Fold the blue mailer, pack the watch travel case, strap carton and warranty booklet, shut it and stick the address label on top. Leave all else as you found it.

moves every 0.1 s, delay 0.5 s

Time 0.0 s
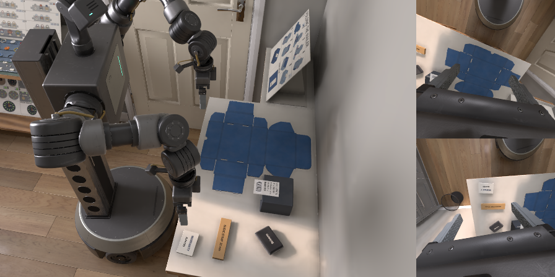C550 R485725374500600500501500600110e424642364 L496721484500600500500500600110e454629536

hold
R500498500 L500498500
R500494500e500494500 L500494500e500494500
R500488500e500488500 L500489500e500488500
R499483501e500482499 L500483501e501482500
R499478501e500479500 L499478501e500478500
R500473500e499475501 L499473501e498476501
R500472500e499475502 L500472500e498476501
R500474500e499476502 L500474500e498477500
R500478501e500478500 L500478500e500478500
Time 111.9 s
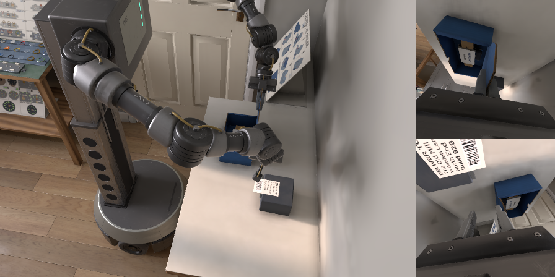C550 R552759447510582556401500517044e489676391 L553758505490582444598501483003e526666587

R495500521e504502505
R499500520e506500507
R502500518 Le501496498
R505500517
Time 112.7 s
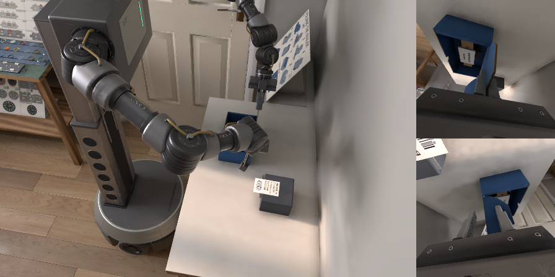C550 R542759458509582556401500516044e486678387 L552758506489582444598501482003e526666587

R505499505501500499473
R503500502
R502500501
R502499501500501500500
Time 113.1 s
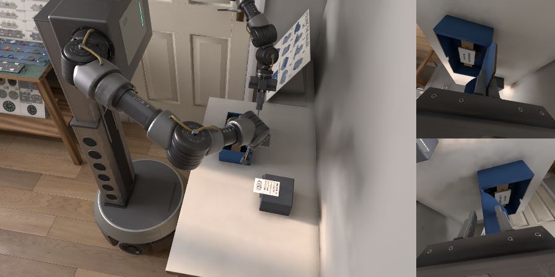C550 R543759463509582556401500517041e488679391 L553758506489582444598501482002e526665586

hold
hold
hold
hold
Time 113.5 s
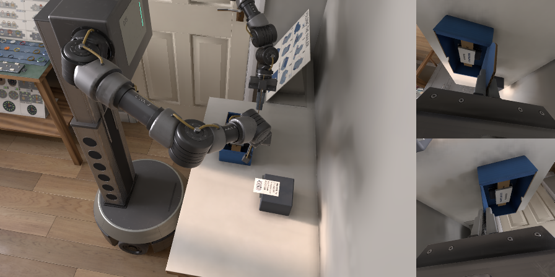C550 R545759465509582556401500516004e490679393 L553758505490582444598500482002e526665586

L499499499500500500528
hold
hold
R501500500
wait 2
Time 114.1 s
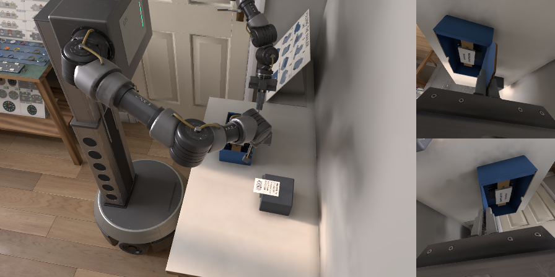C550 R545759466509582556401499516004e490679394 L553758506490582444598500482002e526665587

L502500513500499500514
L506500534
L510500552
L512500557
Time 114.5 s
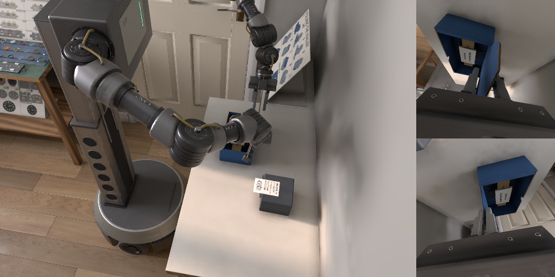C550 R545759466509582556401500517004e490679394 L553758505490582444598500482030e526665586

L521500543
L536500516
L535500490
L518500473
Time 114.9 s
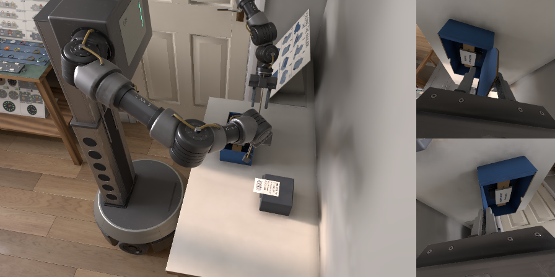C550 R545759466509582556401500517004e490679394 L554758511490582444599500483044e526665591

R500500498 L498500474
L484499487500500500500
L477499499e499495513
L474499501e497493517
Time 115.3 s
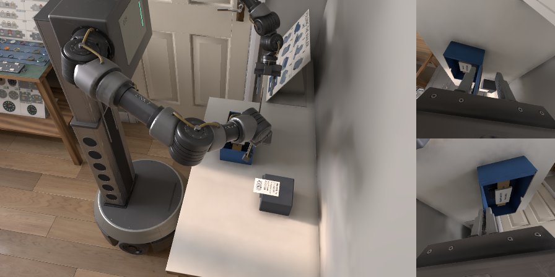C550 R545759466510582556401500517004e490679394 L563758528490582443599500483044e524665597

L475499496
L478500490
L483499485
L486499483
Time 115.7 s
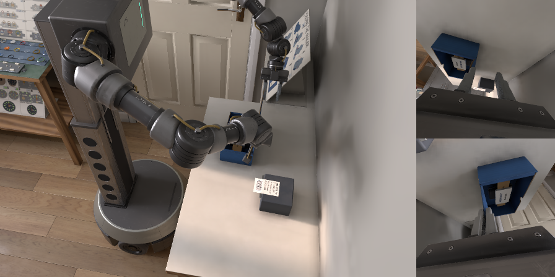C550 R545759465509582557401500517004e490679394 L565758520490582444599501483044e526666590

L490499483
L494499484
L497499484
L498500483
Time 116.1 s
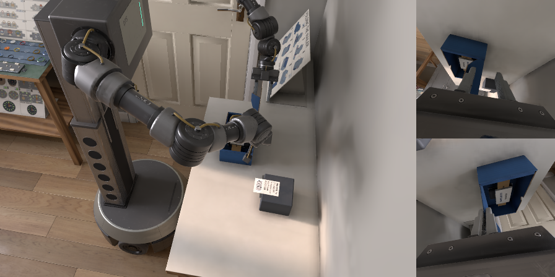C550 R545759466509582556401499516004e490679394 L556758519490582444599500483044e525664596

L499501483500500500488
L500500485
L500500488500500500470
L501500493
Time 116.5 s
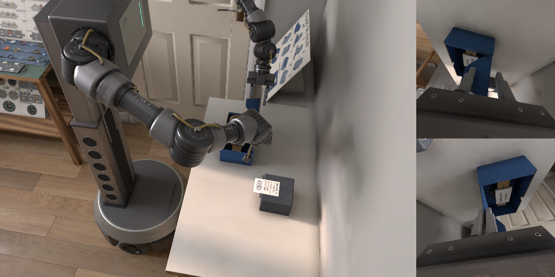C550 R545759465509582556401500517004e490679394 L552758512490582444599500483044e525665593

L502500497500500500460
L502500498500500500460
L501500498500500500467
hold
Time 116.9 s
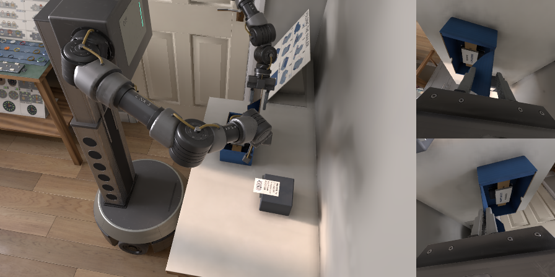C550 R545759465509582556401500517004e490679394 L551758506490582444598501483045e526666588

L499500499500500500500
hold
hold
hold
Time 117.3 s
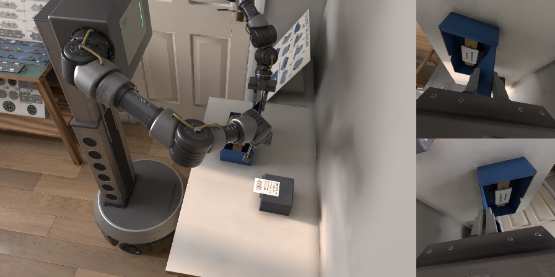C550 R545759465510582556402500518004e490679394 L552758504489582444598501483027e526666586

hold
L500500500500499500519
L499500502500499500539
L498500505
L497500509
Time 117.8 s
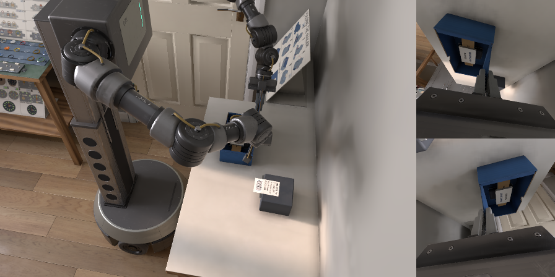C550 R545759465509582556401500516004e490679394 L552758504489582444598501482005e526666586

L499500516
L502500524e497494517
L505500531
L508497531501500500505
L519488518506500499500
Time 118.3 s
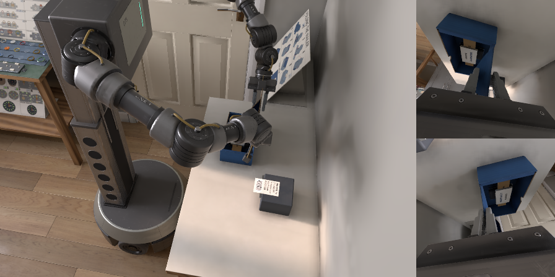C550 R545759465509582556401500517004e490679394 L552758505489582443598501482029e526666587

L529476501511500498510
L531469487515500497500
L527467481516500497500
L517467475516500497500
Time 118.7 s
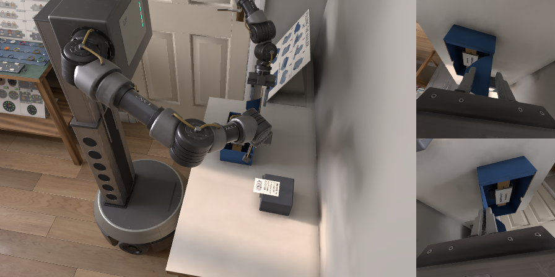C550 R545759466510582556401500517004e490679394 L552758514489582443598500482044e525665593

L507467470514500497500
L499471465513500498500
L495476461513500498500e492478440
L490484459512500498500e488484439
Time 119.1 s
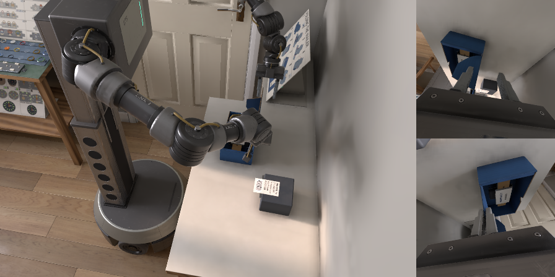C550 R545759466510582556401500517004e490679394 L562751517491588454598500482054e527656587

L486489458510500498500
L480494470506500498500
L477498485
L476501498500500500500
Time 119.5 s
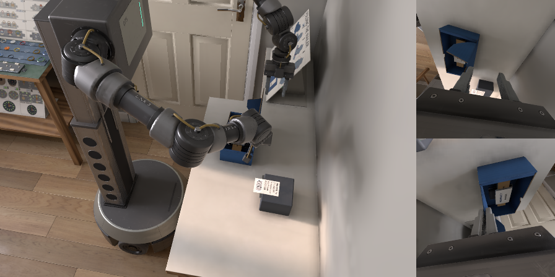C550 R545759466510582556401500517004e490679394 L566738505495596472598501483054e528645565

L476505503
L477509503
L479515502
L483520501
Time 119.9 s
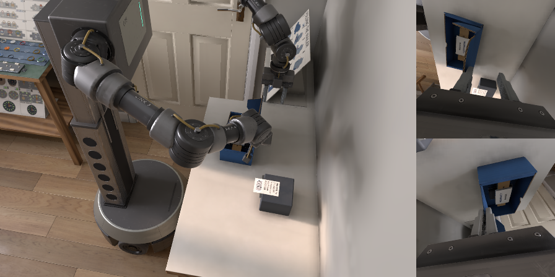C550 R545759465510582556402500517004e490679394 L561733489497599486598500483054e523640544

L487523500500500501500
R502499500 L492523499502500500500
L496521499503500500500
L498515499
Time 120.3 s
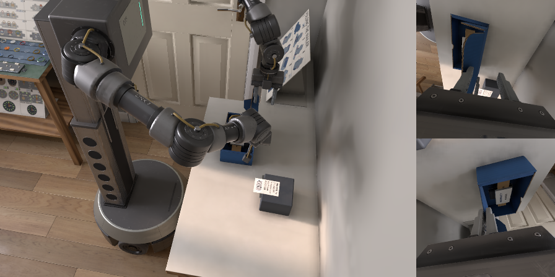C550 R545759466509582556401501515005e490679394 L552734490498599486599499483053e524638548

L498508499501500500500
hold
hold
hold
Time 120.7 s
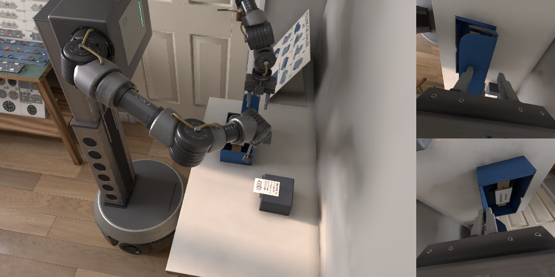C550 R545759466509582556401501515005e490679394 L547741490498599488598500482054e525643549

R502499499500502500519 L501504500
R501499497500502500539 L501505500500499500500
R499499495 L501506500
R496499492 L500505500501500500500
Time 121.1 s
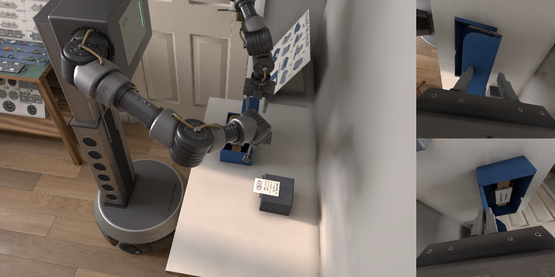C550 R545759465509582556401501516005e490679394 L547744490498600491598501482054e524645546

R494500486
R493501478 L500503501
R494500470 L493505502500500499500e500498501
R495500465 L485507503501500499500
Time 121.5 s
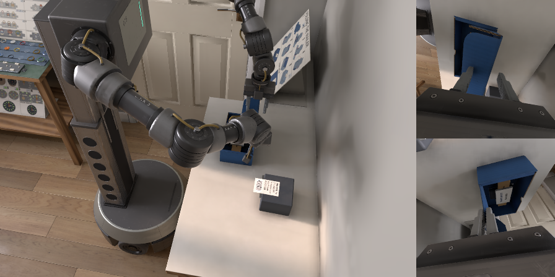C550 R545759465510582556401501516013e490679393 L547745490498600491599501483054e524645546

R494500461 L479510504502500499500
R492499460500499499500 L478512505503500499500
R493494470501498493500 L478516505504500499500
R494489483501497486497 L480519504505500499500
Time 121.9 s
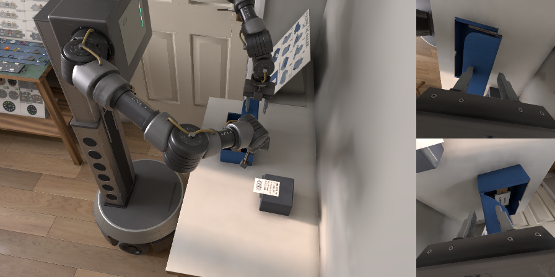C550 R543759460510582556402501517044e487678389 L547746490497600492598501483054e524646545

R496488491500498482500 L482521504504500499500
R497488492500499482495e471497476 L485522503502500499494
R497489492499499482500 L489523502500500497500
R497491492499500481500 L494521502499500493489
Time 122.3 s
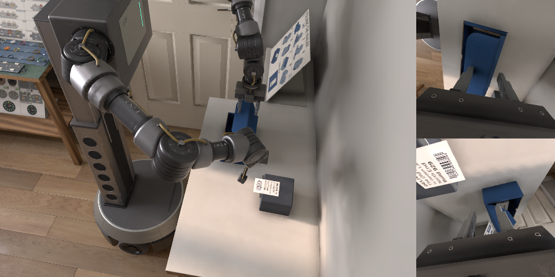C550 R540759444511582556401501517044e480677381 L539749491499600495599500483054e524646545

R497493492498501481500 L496519502498500488500
R497494491498502481497 L496516502497500485496e501516504
R497495491497502482500 L497513502497500485500e500515501
R497498490496502482500 L498511502498500488500e499512498
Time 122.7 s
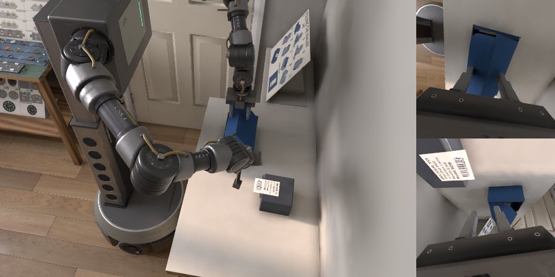C550 R538754439527578557404523514038e469676370 L532756493500600500599500483054e523651542

R497499490496503482500 L498510501498500490500e498514497
R497501490495504482496 L498510501498500491500e498515498
R496503490494505483500 L498510502499500491500e499517500
R496504490493505483500 L496509502499500493516e498516499
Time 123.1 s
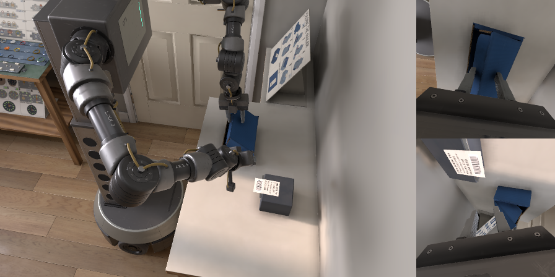C550 R537751435549568554415550514035e458677363 L529763493517598497597482483043e523655542

R496507489493506483500 L489506503500500501500
R496509489492506484495 L482503504502500509522
R495510489492506485500 L483503504502500513500
R494511489492506485500 L488505503502500515500
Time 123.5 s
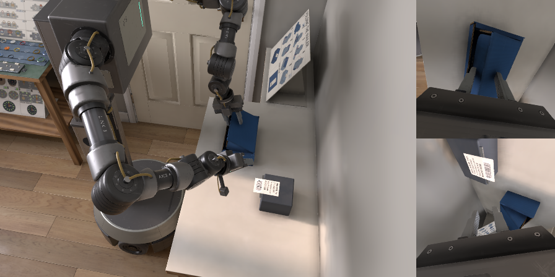C550 R536750431567557547431571513031e448681360 L528767493532595494593467484042e523661541

R496508492494505490500 L493509502503500515500
L495511501503500515500
R501500500 L497512501502500514500
L499510501502500513500
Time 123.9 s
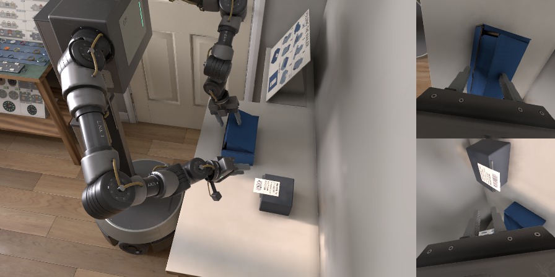C550 R534753426582544536450586509026e441688360 L523768494529596495594470484065e523664542

L500508500
L500506500501500503500
L500504500
L501499500500500500488
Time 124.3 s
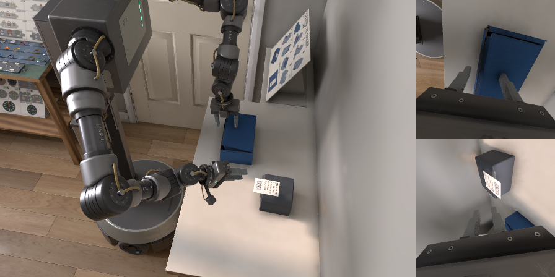C550 R533756423588537529460591506026e438695362 L520772495509600499598491483065e523666544

L509484498
L519469496500500499462
L533467493e502473498
L543474492500500498460e500479491
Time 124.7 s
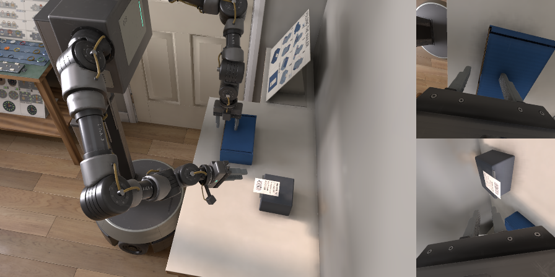C550 R533756423588537529460591506026e438695362 L520774495500600500599500483064e523669544

L549479490499500498500e498483488
L548482490499500498500
L531488494
L512495497
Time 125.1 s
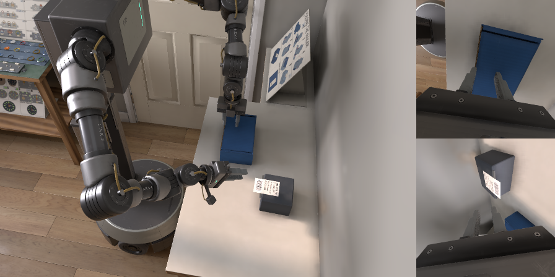C550 R533756423588537529460591506026e438695362 L524768494500600500599500483040e523665545

hold
L499500501
hold
hold
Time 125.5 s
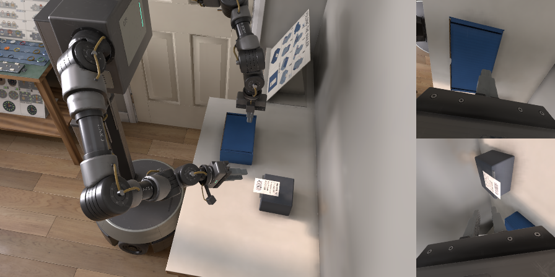C550 R533756423588537529460591506026e438696362 L544758490503600499598497483000e523658540

hold
L500501500
hold
hold
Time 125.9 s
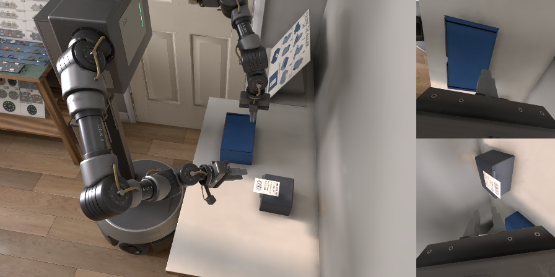C550 R532756423588537529460591506026e438696362 L545758490503600499598497483000e522657539

L500500500
hold
hold
R503511501499501493500
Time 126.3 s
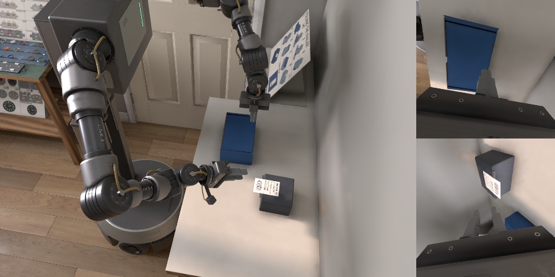C550 R533756423588537529460591506026e438696362 L545758490503600499598497483000e522657539

R505523502498502486500
R505530503497502482500
R507529502496503481500
R514527500496502483500
R522522498497502486500
R525514496498501491500e517522530
R523506496
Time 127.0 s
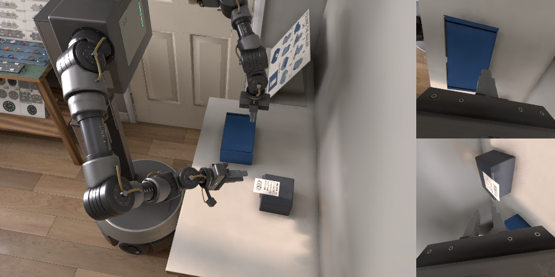C550 R534760424592529528468595505026e438702366 L545758490503600499598497483000e522657539

R515501497
R505500499500501500500
hold
hold
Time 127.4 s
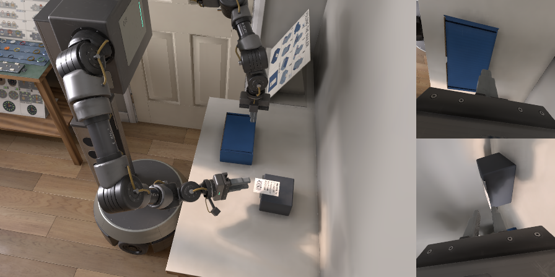C550 R539771424597508525491600501026e441719380 L545758490503600499598497483000e522657539

hold
R500500500500500500474
hold
R500500500
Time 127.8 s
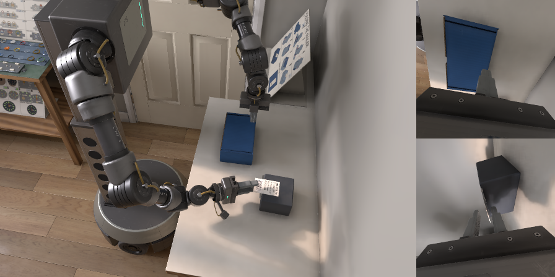C550 R546772423597505524495600501026e445721385 L545758490503600499598497483000e522657539

hold
hold
hold
hold
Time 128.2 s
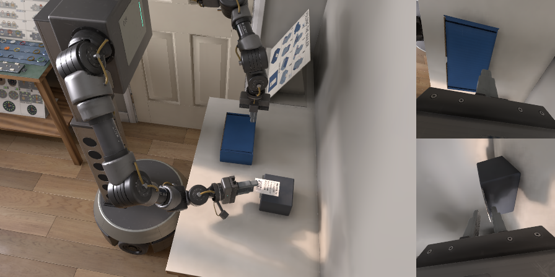C550 R546772423597505524495600501026e445721385 L545758490503600499598497483000e522657539

hold
hold
R499497501501500502500
R498493501501500504500
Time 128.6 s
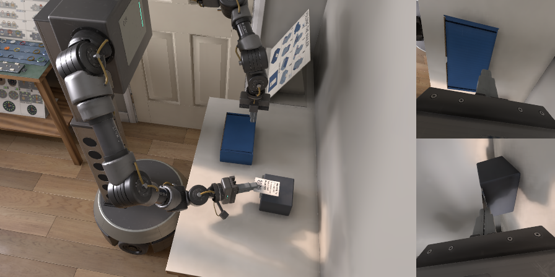C550 R546772423597505524495600501000e445721385 L545758490503600499598497483000e522657539

R494486502501499504500
R491480502
R486476503500500501500
R482477504
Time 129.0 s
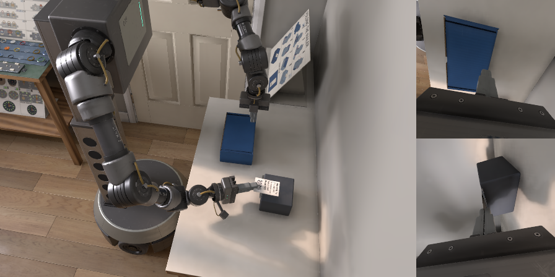C550 R546772423597505523495600501000e445721385 L545758490503600499598497483000e522657539

R486485503
hold
hold
hold
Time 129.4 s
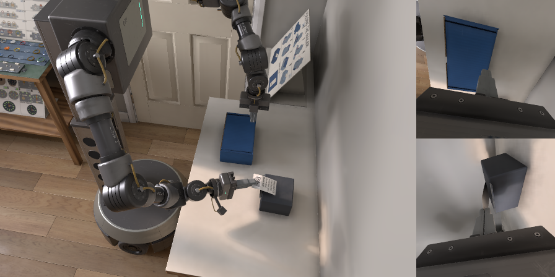C550 R543766423597509524490600502000e443717379 L545758490503600499598497483000e522657539

R495500522500499500500
R490500544500499501500e506512514
R487500556500498501500e508517520
R488499556e507519522
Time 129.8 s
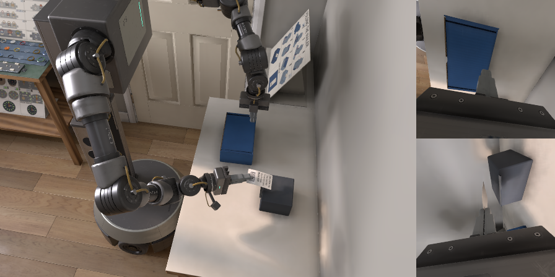C550 R538761424597509523490599502000e440713374 L545758490503600499598497483000e522657539

R488500556500499501500e506522525
R488500555501499501500e505522528
R487500554501499501500e504522531
R487500554500498501500e504522533
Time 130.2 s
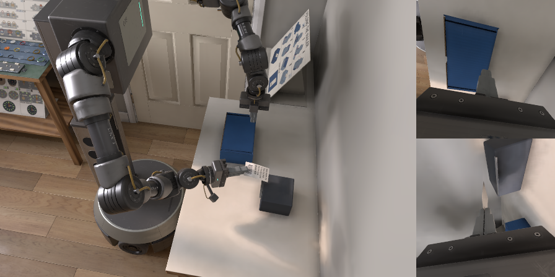C550 R536761435596510525489599502000e441715377 L545758489503600499598497483000e522657539

R487501554e503522535
R489502551e502521537 L499501499
R491509541500499501500 L495510493500499500500
R493515528 L489520486
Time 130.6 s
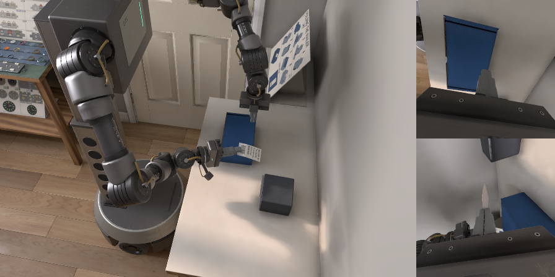C550 R531761457596511526488599502000e443724387 L545758490503600499598497483000e522657539

R496520514 L486526481500498500500
R498520504 L487525481
R500513500 L491523488
L497518496
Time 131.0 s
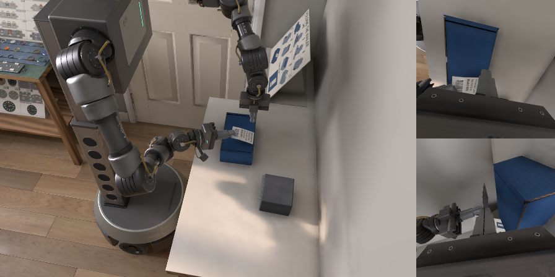C550 R526762479595512528487599502000e445733401 L545759489503600499598497483000e522657539

R500500501 L500514500e496515498
L500511501e497514501
R500500500 L500509501
L500507500
